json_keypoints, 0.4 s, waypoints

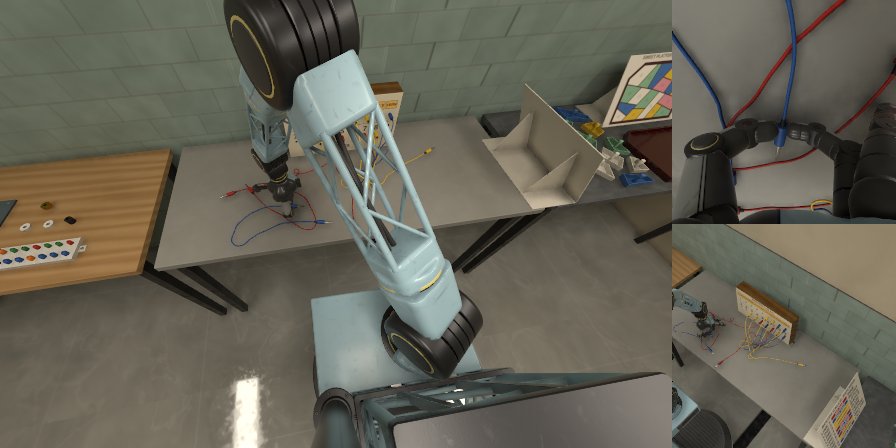R 592 289 6, 4 -7 -100, 100 -5 5, 8, tips 0 -19 156, 30 118 163, 0 12 158, -30 118 162. Base. Camera 8 194 781, 52 -8 -85, -14 -99 0
{"arm": {"points": [587.3, 297.2, 125.5, 578.4, 289.6, 5.2, 606.1, 288.1, 6.5], "thumb": [0.0, -18.8, 156.1], "index": [30.3, 118.0, 162.9], "middle": [0.0, 12.3, 158.5], "ring": [-30.3, 118.5, 162.5]}, "base": [0.0, 0.0, 0.000]}

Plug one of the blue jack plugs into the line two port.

{"arm": {"points": [586.9, 296.9, 152.7, 582.2, 288.9, 32.6, 602.1, 287.8, 33.6], "thumb": [0.0, -7.4, 151.1], "index": [30.3, 108.8, 169.9], "middle": [0.0, -6.0, 148.7], "ring": [-30.3, 105.1, 171.4]}, "base": [0.2, 0.0, 0.000]}
